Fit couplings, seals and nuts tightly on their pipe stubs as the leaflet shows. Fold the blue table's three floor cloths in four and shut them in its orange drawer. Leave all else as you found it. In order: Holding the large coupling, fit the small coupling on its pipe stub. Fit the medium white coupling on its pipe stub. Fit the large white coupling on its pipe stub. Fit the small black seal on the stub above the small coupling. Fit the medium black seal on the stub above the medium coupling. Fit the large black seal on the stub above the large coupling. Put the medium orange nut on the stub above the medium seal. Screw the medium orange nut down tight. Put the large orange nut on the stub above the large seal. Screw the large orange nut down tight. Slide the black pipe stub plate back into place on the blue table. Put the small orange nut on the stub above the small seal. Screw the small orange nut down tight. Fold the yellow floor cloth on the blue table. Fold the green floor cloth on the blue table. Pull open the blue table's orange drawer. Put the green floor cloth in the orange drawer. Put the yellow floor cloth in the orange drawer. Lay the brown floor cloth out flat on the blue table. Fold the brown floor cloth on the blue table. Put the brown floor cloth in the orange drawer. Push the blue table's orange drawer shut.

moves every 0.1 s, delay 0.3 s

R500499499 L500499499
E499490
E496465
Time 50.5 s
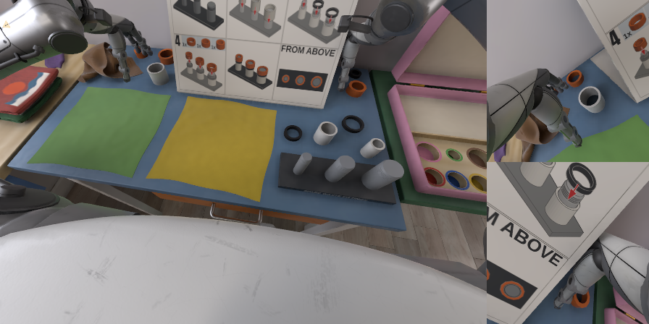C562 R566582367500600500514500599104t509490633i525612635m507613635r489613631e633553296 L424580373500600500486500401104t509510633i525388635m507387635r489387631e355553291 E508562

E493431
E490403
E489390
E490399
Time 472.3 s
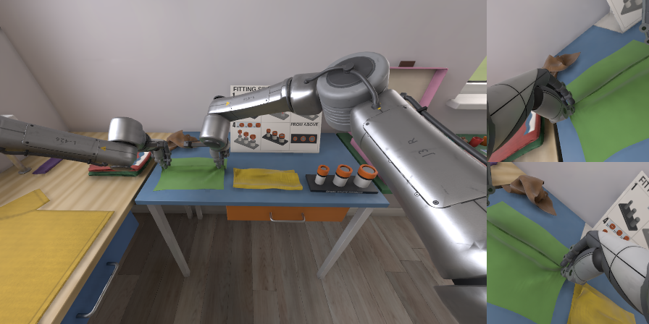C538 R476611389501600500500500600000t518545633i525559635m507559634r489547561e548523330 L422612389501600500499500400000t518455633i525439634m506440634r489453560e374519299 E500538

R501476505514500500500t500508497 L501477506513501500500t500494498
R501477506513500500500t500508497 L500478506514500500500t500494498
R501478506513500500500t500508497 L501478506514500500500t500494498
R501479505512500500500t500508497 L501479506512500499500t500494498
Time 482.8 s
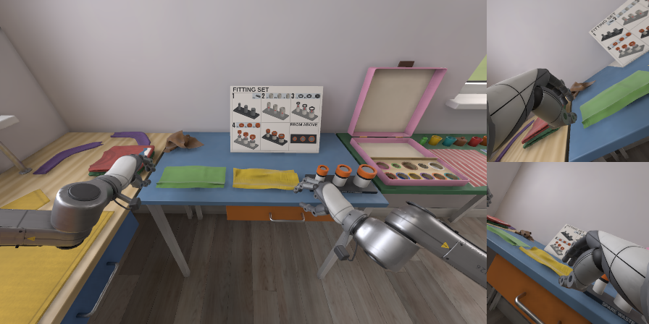C538 R545609343459568561482428567030t515527634i525573636m507574635r489543571e641604243 L422598360501582557500557418026t515470634i525429635m507428635r489456572e351535270 E500538

R497533497e468522475
R495534500e475516485
R494534501e480513491
R495527501
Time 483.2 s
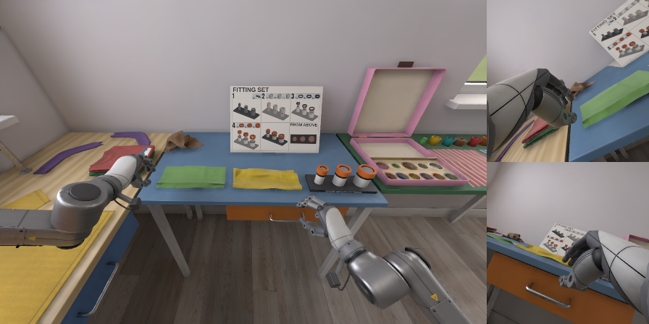C538 R547620337458559569499423564030t515527634i525573636m507574635r489543571e620627218 L422598360500582557500557418026t515470634i525429635m507428635r489456572e352535271 E500538

R498515500
hold
hold
hold
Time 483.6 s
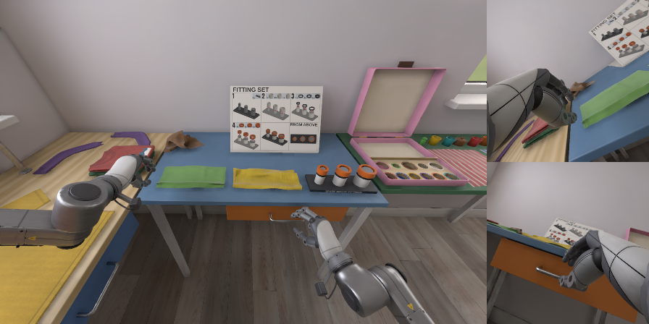C538 R544634338458558570500423564030t515527634i525573636m507574635r489543571e611633213 L422598360500582557500557418026t515470634i525429635m507428635r489456572e352535270 E500538

R498502504
R495505508
R493507510
R493507510
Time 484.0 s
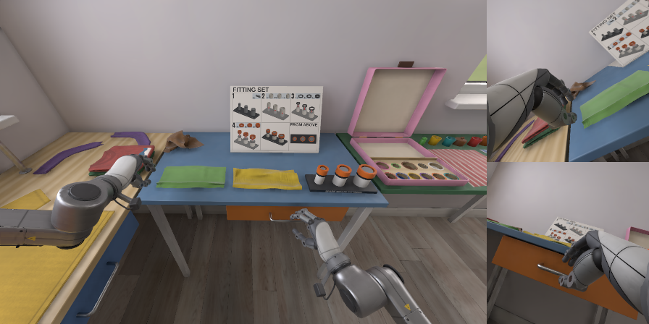C538 R544635338458558570500423564030t515527634i525573636m507574635r489543571e611633213 L422598360500582557500557418026t515470634i525429635m507428635r489456572e352535270 E500538

R494507510
R495507509
R497504505
R499501501
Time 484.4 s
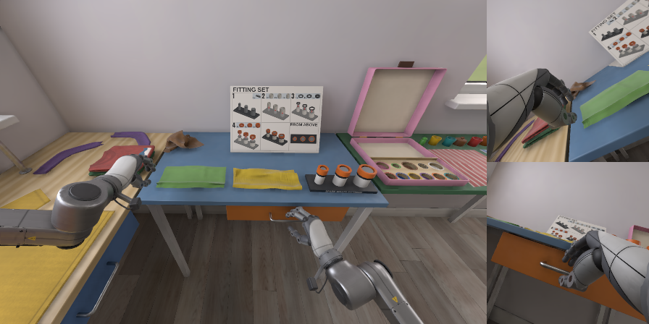C538 R541638343458558569500423564030t515527634i525573636m507574635r489543571e609635217 L422598360500582557500557418026t515470634i525429635m507428635r489456572e352535270 E500538

hold
Rt500503500i500498500m500498500
Rt501506500i500495500m500495500
Rt501506500i500495500m500495500
Rt501505500i500494500m500495500
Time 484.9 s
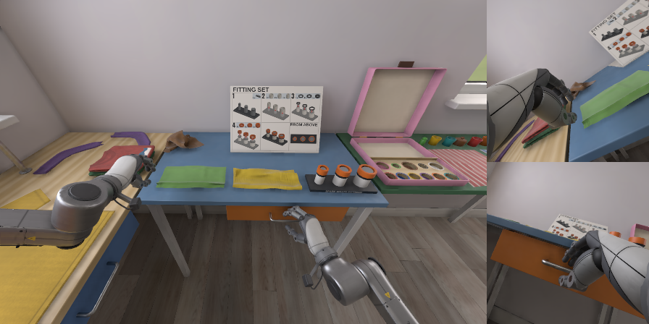C538 R540640345458558569500423564030t515527634i525573636m507574635r489543571e607636220 L422598360500582557500557418026t515470634i525429635m507428635r489456572e352535270 E500538

Rt501505500i500494500m500495500
Rt501505500i500494500m500495500
Rt501505500i500494500m500494500
Rt501505500i500494500m500494500
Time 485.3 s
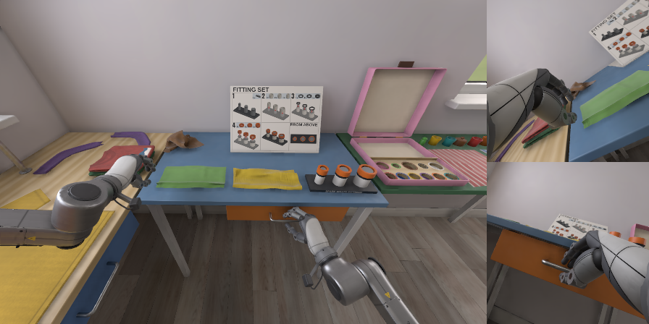C538 R540640345458558569500423564016t516534634i526567636m507567636r489543571e607636220 L422598360500582557500557418026t515470634i525429635m507428635r489456572e352535270 E500538

Rt500499500i500494500m500494500
Rt500503499i500497499m500499499
Rt502516494i498492496m499494496r500500498
Rt504529488i497487494m499488493r500500497
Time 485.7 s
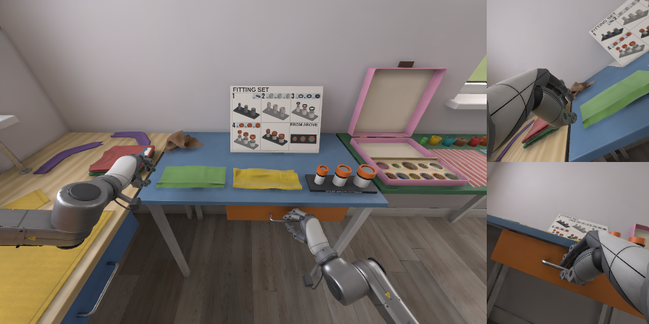C538 R540640345458558569500423564007t516538635i526561636m507561636r489543571e607636220 L422598360500582557500557418026t515470634i525429635m507428635r489456572e352535270 E500538

Rt505536483i496482492m499484491r500500497
Rt504534484r500500497
Rt504534484r500500497
Rt504534483r500500497
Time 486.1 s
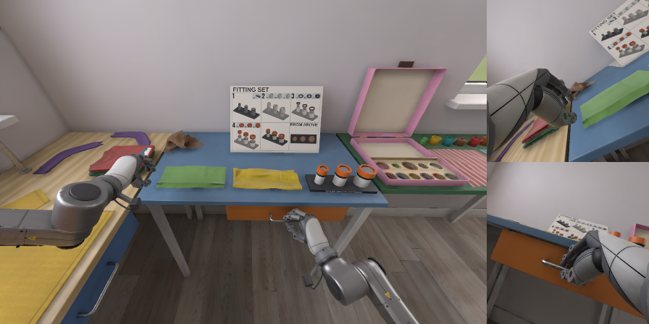C538 R540640345458558569500423564004t517540634i527560636m508560635r489543569e607636220 L422598360500582557500557418026t515470634i525429635m507428635r489456572e352535270 E500538

Rt505534483r500500497
Rt505534483r500501497
Rt505534483i493483492r500501497
Rt505534483
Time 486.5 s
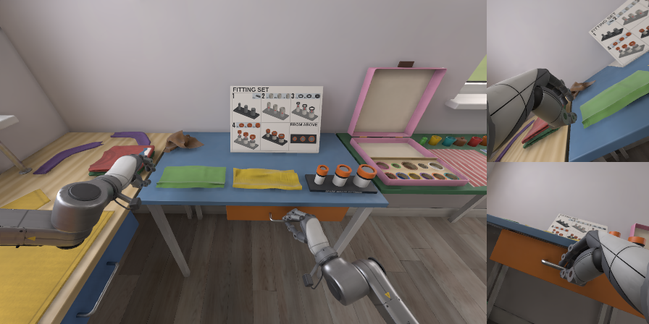C538 R540640345458558569500423564003t517540634i529559635m510559635r489543565e607636220 L422598360500582557500557418026t515470634i525429635m507428635r489456572e352535270 E500538

Rt506534483m495484491r500501498
Rt506534483
Rt506534483r500502499
hold
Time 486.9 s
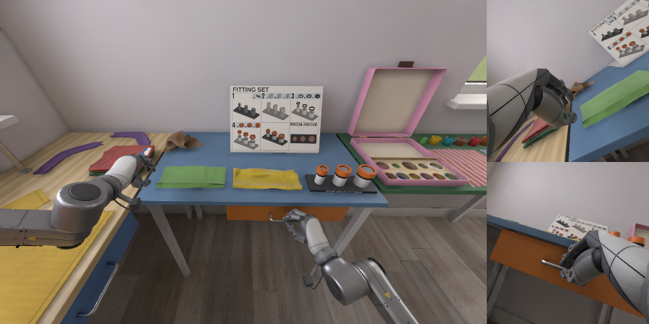C538 R540640345458558569500423564003t517540634i527559635m510560635r489545562e607636220 L422598360500582557500557418026t515470634i525429635m507428635r489456572e352535270 E500538

hold
R500499497
R500499494
R500499491
R500499490
R500499490
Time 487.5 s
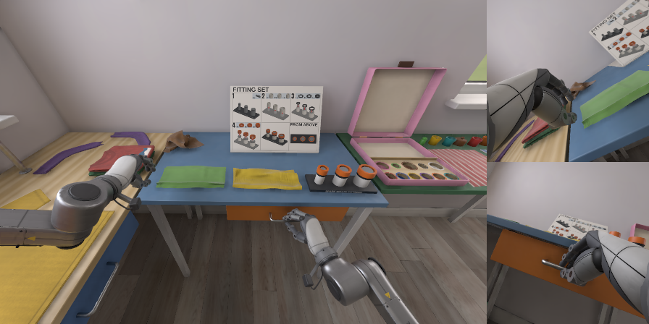C538 R540640344458558569500423564003t517541634i527559636m508560635r489547560e607636220 L422598360500582557500557418026t515470634i525429635m507428635r489456572e352535270 E500538

R500499490
R500499490
R500499491
R500499494
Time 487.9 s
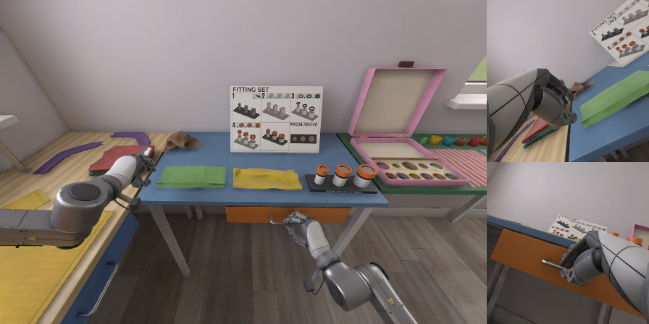C538 R540640341458558570500423564003t517541634i527559636m508560635r489547560e607636217 L422598360500582557500557418026t515470634i525429635m507428635r489456572e352535270 E500538

hold
hold
R500499487
R500499477
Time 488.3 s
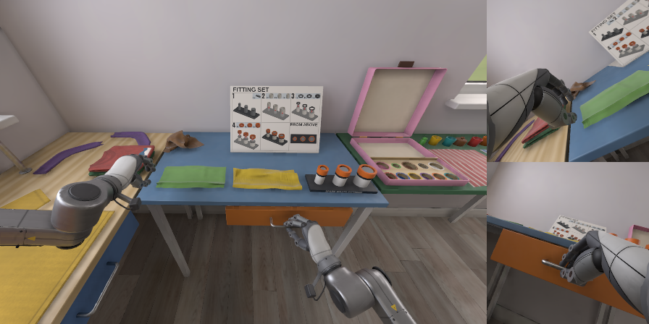C538 R540640339458558570500423564003t517541634i527559636m508560635r489547560e607635214 L422598360500582557500557418026t515470634i525429635m507428635r489456572e352535270 E500538

R499499471
R499499471
R499499471
R499499472
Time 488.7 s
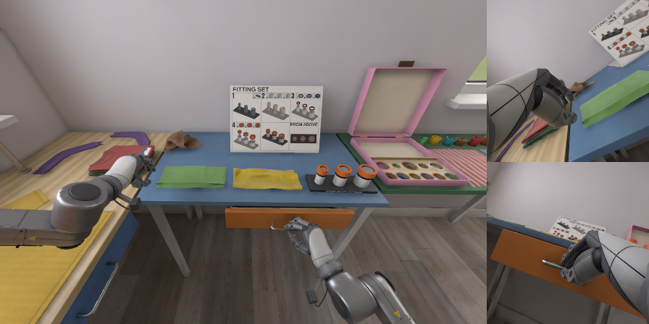C538 R540640334458558570500423564003t517541634i527559636m508560635r489547560e607634209 L422598360500582557500557418026t515470634i525429635m507428635r489456572e352535270 E500538

R499499472
R499499472
R499499471
R499500471
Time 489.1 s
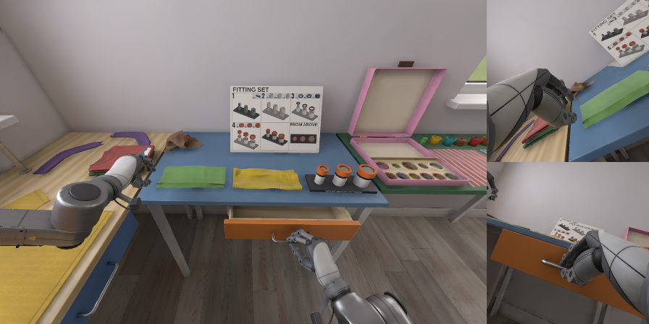C538 R540640324458558570500423564003t517541634i527559636m508560635r489547560e606631198 L422598360500582557500557418026t515470634i525429635m507428635r489456572e352535270 E500538

R499500472t508533484i494481491
R499499472
R499499472
R499500472
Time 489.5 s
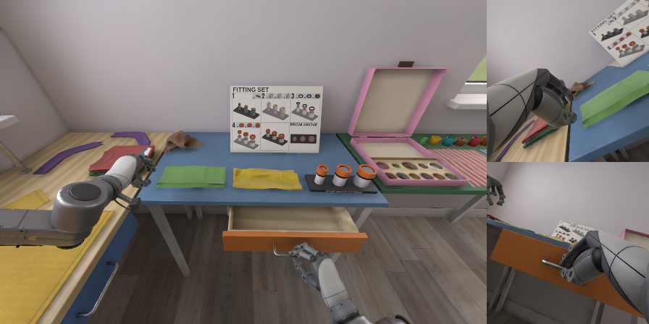C538 R540640313458558570500423564003t517541634i527559636m508560635r489547560e605626187 L422598360500582557500557418026t515470634i525429635m507428635r489456572e352535270 E500538

R499500472
R499500473
R499500482
hold
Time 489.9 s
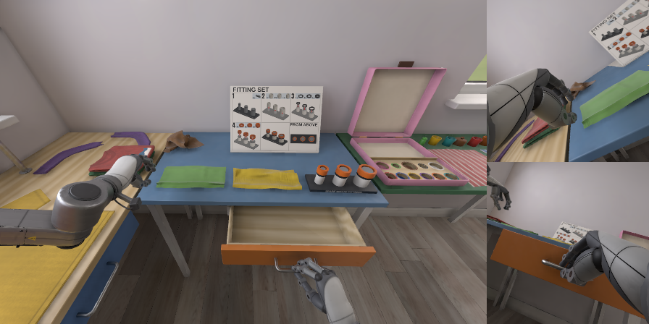C538 R539640302458558570500423564003t517541634i527559636m508560635r489547560e605619177 L422598360500582557500557418026t515470634i525429635m507428635r489456572e352535271 E500538

hold
hold
R499500492 L500499499
R499500486
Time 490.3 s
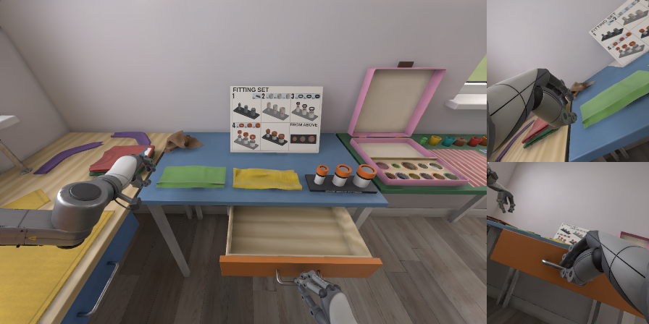C538 R539640295458558570500423564003t517541634i527559636m508560635r489547560e604614171 L422598360500582557500557418026t515470634i525429635m507428635r489456572e352535271 E500538

R499500482t508533484m497483490
R499500481t508533484e502487489
R499500482t508533484e504486491
R499500483t509533484e503487491
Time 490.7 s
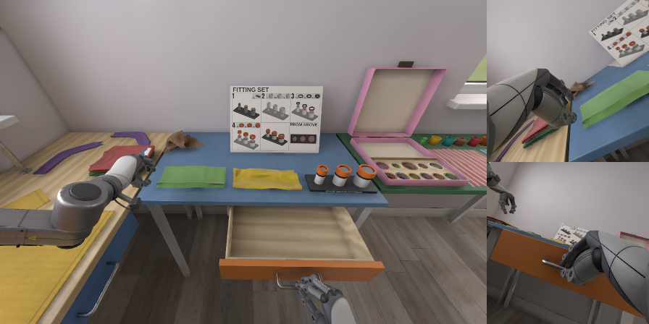C538 R539640292458558570500423564003t517541634i527559636m508560635r489547560e604612169 L422598360500582557500557418026t515470634i525429635m507428635r489456572e352535271 E500538

R499500489t509533484m495483490e501492494
Rt509533484e500497497
Rt509534484
Rt509534484m495482490
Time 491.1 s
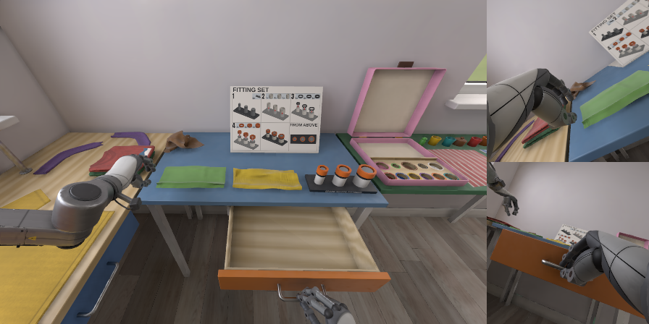C538 R539640285458558570500423564003t517541634i527559635m510560635r489547560e605607165 L422598360500582557500557418026t515470634i525429635m507428635r489456572e352535271 E500538

R499500497t509534484
R499500492t509534484m497483490
R500500486t509533484m500484491
R500500482t509531485m503483490
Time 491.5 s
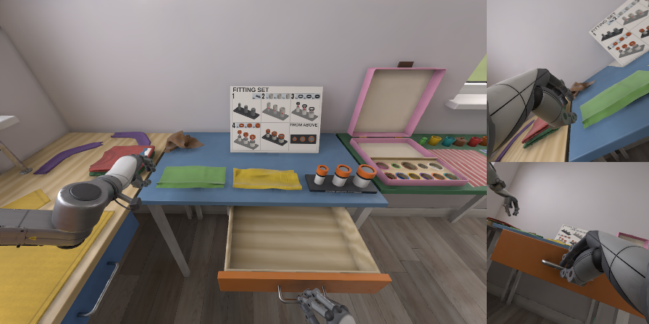C538 R539640285458558570500423564003t517541634i527559635m507560635r489547560e605606165 L422598360500582557500557418026t515470634i525429635m507428635r489456572e352535271 E500538

R501502482t502525487i496485494
R501502482t502525487
R501502483t502525486
R501501488t502524487i493487494
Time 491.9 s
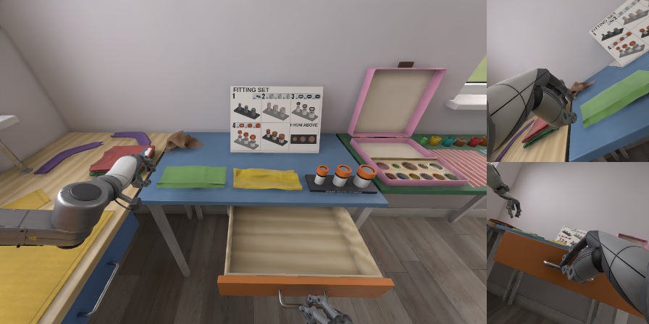C538 R539640280458558570500423564000t519549632i526556634m500563637r489547560e605603162 L422598360500582557500557418026t515470634i525429635m507428635r489456572e352535271 E500538

Rt502524487
Rt502524487
Rt503525487i495485493m506479489
Rt502519491i497488495m506484492 L501499500500501500500t500502500i500498500m500498500
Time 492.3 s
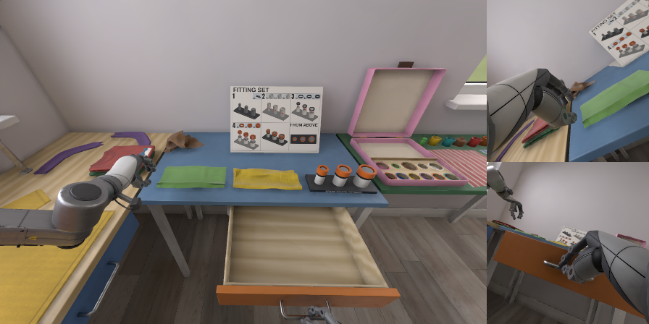C538 R539640275457558570500423564000t519550632i527556635m500563637r489547560e605598159 L422598360500582557500557418026t515470634i525429635m507428635r489456572e352535271 E500538

Rt500507497i500496498m503494497 L505498503498506501500t499505500i500494500m500495500
Rt500499500i501500500m499500500 L509497507495512502500t499508500i500491500m500492500
L510497510493515503500t499509499i500491500m500491500
Rt500498500i499500500m498500499 L511498510493516503500t499506499
Ri499500499m499500499 L511497510493517503500t500503500
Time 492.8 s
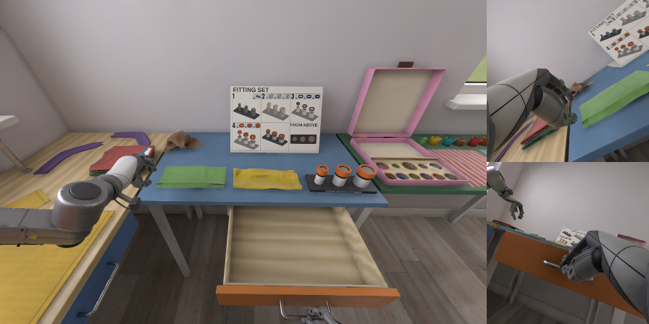C538 R539640275457558569499423564000t519550632i526557635m504564637r489547560e605598159 L422598361502583556497556417030t515473634i525426635m507426635r489456572e352535271 E500538

R501500499t499495501i500504500m501501499r500499502 L511496510493517503500
R503496496t498491501i500509499m502505498r500498505 L511496510493516502500
R505490493t498486502i500514500m504508498r500499506 L512497510493516502500
R508486492t498487501i499511500m504509498r500499506 L512497510493516502500
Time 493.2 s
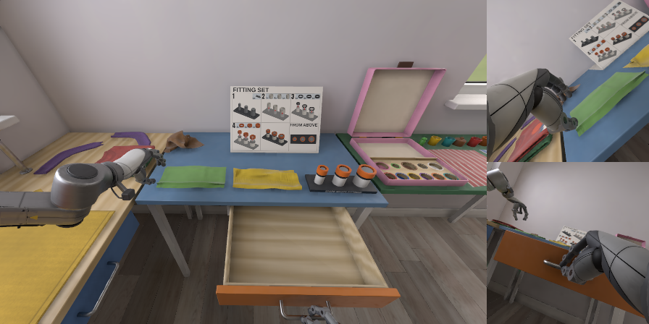C538 R539640275458558570500423564000t518547632i526559636m499566637r489547560e605598158 L427598365509588546475547415047t513481634i525418635m507417635r489456572e352532270 E500538

R510484494501500500500t498491501i499505500m503504499r500499505 L512497510494516503500
R516480500503500500500i500501500m503499500r500499504 L512499509494516503500
R523476506504500500500t500498501m502497501 L511500509494516503500
R527474509504500500500t500499500 L511500510494516503500
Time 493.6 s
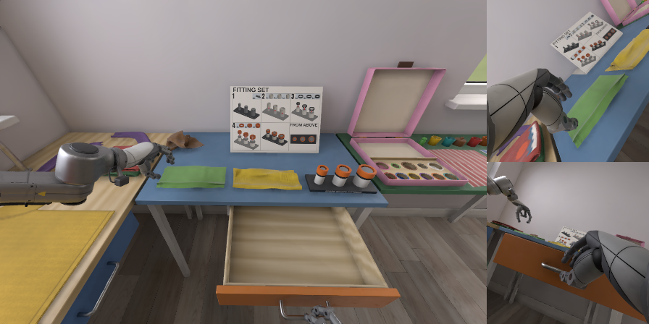C538 R541637273458558569500423564023t516534633i526572635m503574635r489545567e606593156 L432598369516593534454537419048t513481634i525417635m507417635r489456572e355528275 E500538

R527474510504501500500 L511501509494516503500
R527475512504501500500 L510502508496516504500
R528477516504501500500 L509502507497516505500e519491523
R530481523503501500500 L509504507498516506500
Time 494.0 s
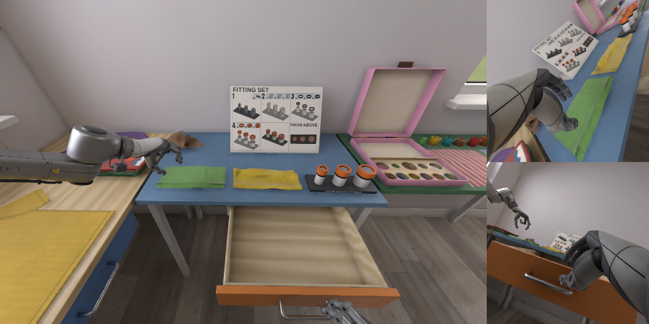C538 R549627275457556571499421561028t515529634i526573635m506573636r489544571e613585157 L437598373518596522435528430048t513481634i525417635m507417635r489456572e361521283 E500538

R532484530 L509505507498516506500
R533485534 L510506507498516505500
R533486535 L509506507498516505500e519503524
R533487536 L509507507498517506500e519507524
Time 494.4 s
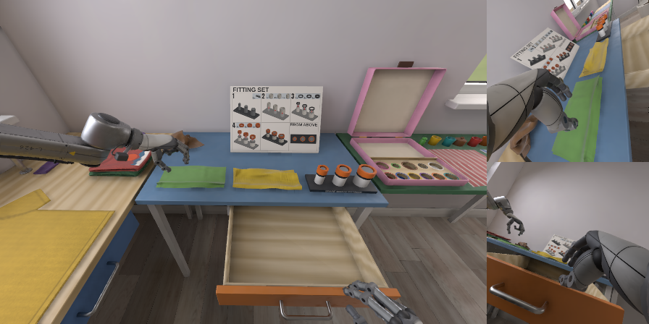C538 R561617282458553574499419558028t515529634i526573635m506573636r489544571e621580161 L440600376516598513418520446048t513481634i525417635m507417635r489456572e369517293 E500538

R534487535 L509507507498517506500e520508524
R535486535499499497500 L509507506497516505500e520510523
R536486534497497493500 L509506506498516505500e520511522
R537487533496496490500 L508508505498516505500e521512522
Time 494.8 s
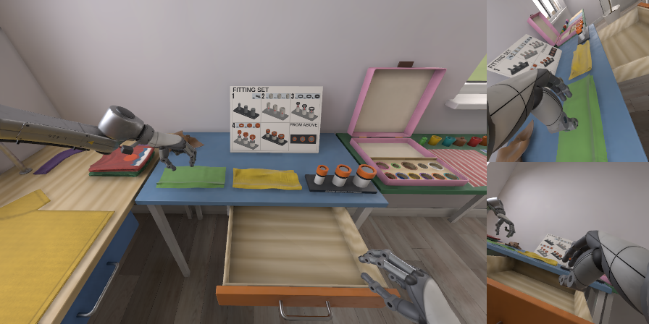C538 R574612296457553574499418558028t515529634i526573635m506573636r489544571e631579172 L444603379510599507406512467048t513481634i525417635m507417635r489456572e377517303 E500538

R537486532496496490500 L507509505498515505500
R537485532496496490500 L505512504498510504500
R537485533496496490500 L503516502499505502500
R537485533496496489500 L501519500
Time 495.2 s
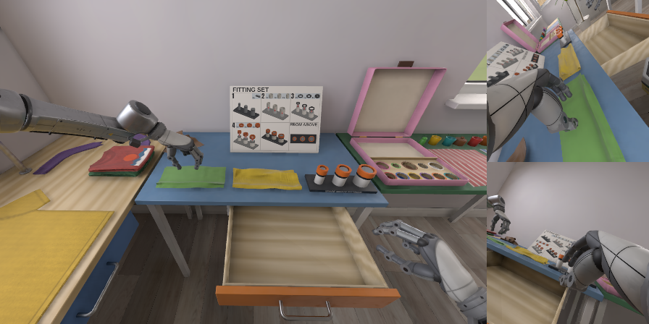C538 R589607310458559569490421561028t515529634i526573635m506573636r489544571e644566188 L447606381504600502401504490048t513481634i525417635m507417635r489456572e385522311 E500538

R536485533496495489500e505455541 L499518499
R535485532496495489500e502471532 L499514499
R534486530496496490500e501484525 L499510499
R523490519497498493500e500491516 L500507498
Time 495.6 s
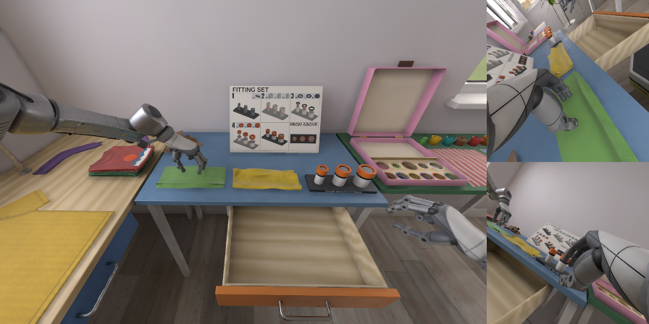C538 R604601323462569562475428564028t515529634i526573635m506573636r489544571e651542207 L449613382500600499400500500048t513481634i525417635m507417635r489456572e390526316 E500538

R509495507 L500505498
R502498500 L499502499
L499501499
hold
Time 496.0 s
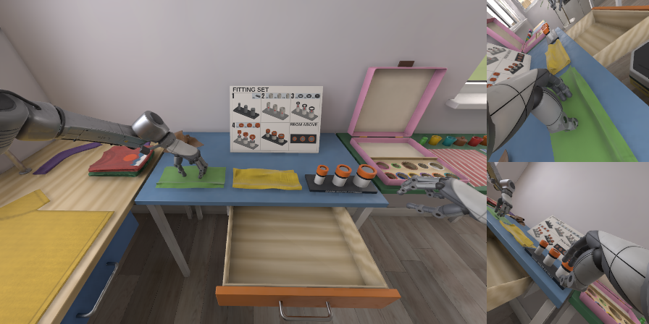C538 R617597335467576556462435566028t515529634i526573635m506573636r489544571e652533217 L449618382500600500400500500048t513481634i525417635m507417635r489456572e390529317 E500538

L499501499i501500501
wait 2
R498498499 Lm499500501
R497498499
hold
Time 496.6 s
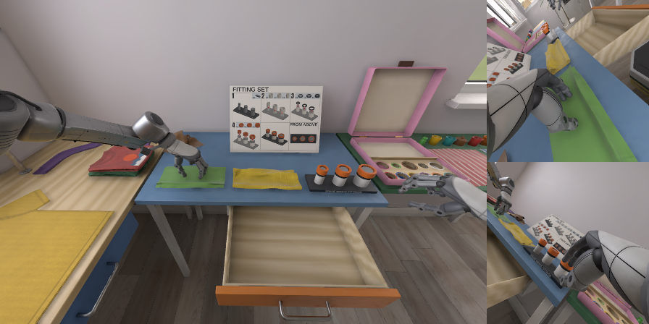C538 R618597335468577556462436566028t515529634i526573635m506573636r489544571e652533218 L449618383500600500400500500048t513481634i526418636m507417635r489456572e390529317 E500538

Li500499500
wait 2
L499502499t500498500i500501500m500501500
Lt500494499i500504499m500503499r500500498
Lt500494499r500500497
Lt500495500m500503500r500500497
L499502499t500496500i500502500m500502500r500500497
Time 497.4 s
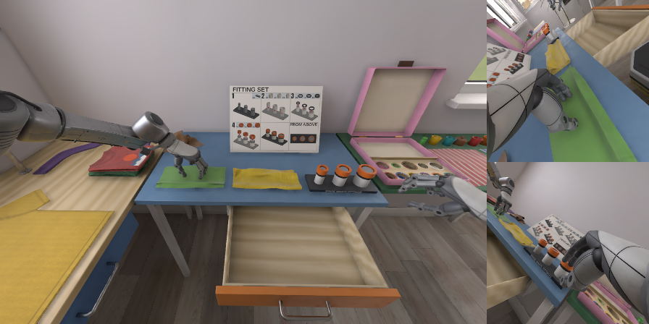C538 R617596335468577556462436566028t515529634i526573635m506573636r489544571e652533218 L449618383501600500400501500047t513481634i525418636m507418635r489456572e389529317 E500538

Li500502500m500502500r500500497
Lt500496500i500502501m500502500r500500497
Li500502500m500502500r500499497
Lt500496500i500503500m500502500
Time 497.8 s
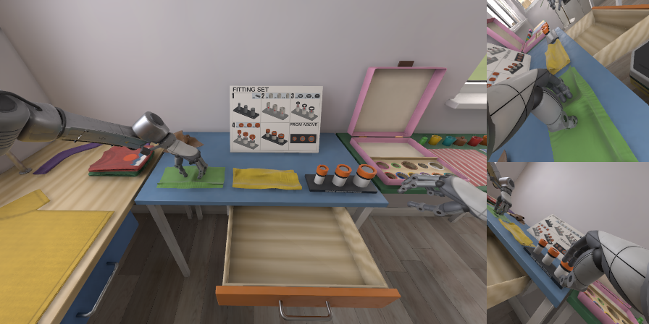C538 R617596335468577556462436566028t515529634i526573635m506573636r489544571e652533218 L449618383500600500400500500040t514477634i525421635m507421635r489456568e390529317 E500538

Lt500496500i500504500m500503500
Lt500496499i500503500
Lt500496499i500503500m500503500
Li500503500
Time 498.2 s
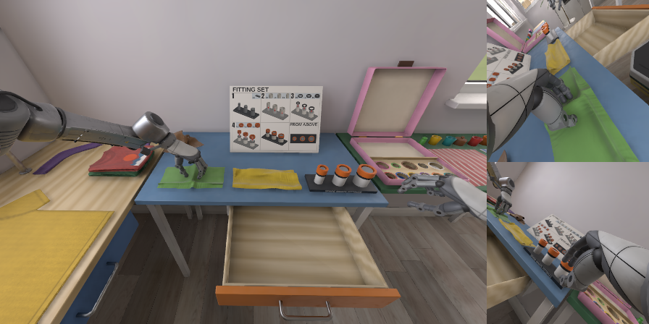C538 R617597335468577556462436566028t515529634i526573635m506573636r489544571e652533218 L449618383500600500400500500035t514474634i525423635m507423635r489455564e390529317 E500538

Lt500498500m500502500
Lt500498500m500502500
Lt500498500i500503500
Lt500498500m500502500
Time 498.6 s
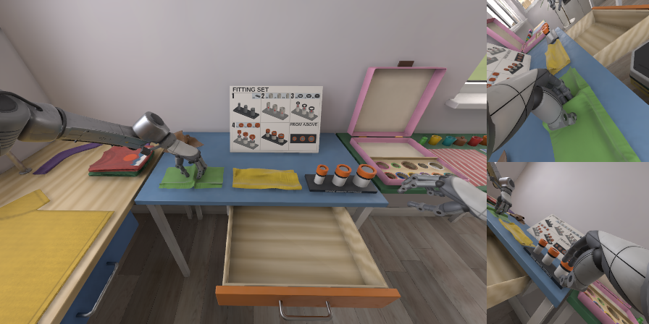C538 R617596335468577556462436566028t515529634i526573635m506573636r489544571e652533218 L449618383501600500400501500027t515470633i525427635m507427635r489455564e390530317 E500538

Lt500498500
Lt500497500i500503500m500502500
Lt500497500
Lm500502500
Lt500497499i500503499m500502499
Lt500496499i500504499m500503499
Lt500493498i499505499m500504499r500499498
Lt500493498
Lt500495499i499503500m500503500r500499498
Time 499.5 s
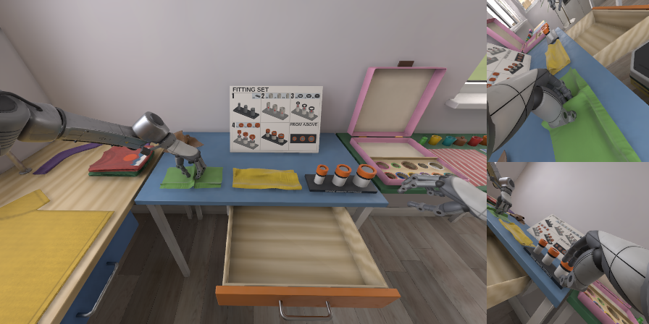C538 R617596335468577556462436566028t515529634i526573635m506573636r489544571e652533218 L449618383501600500400501500019t516466633i526430635m507430635r489455564e389530317 E500538

Lt499497500i500503500r500499498
Lt499498500m500502500
Lt499497499i500503499m500502499
Lt499497499i500503499m500503499
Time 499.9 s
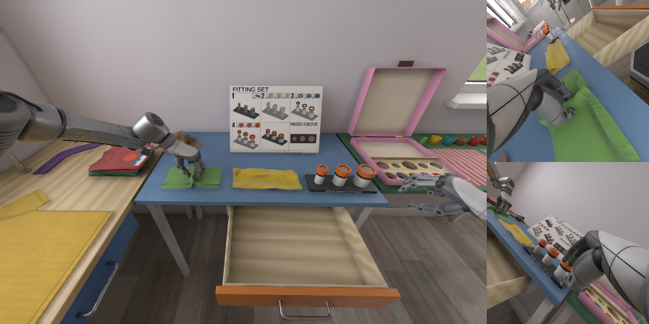C538 R617596335468577556462436566028t515529634i526573635m506573636r489544571e652533218 L449618382500600500400500500008t517459631i525435634m507435634r489454562e390530317 E500538

Lt499497500
Lt499498500
Lt499498499i500502500
Lt499497499m500502500
Lt499497499i500502500
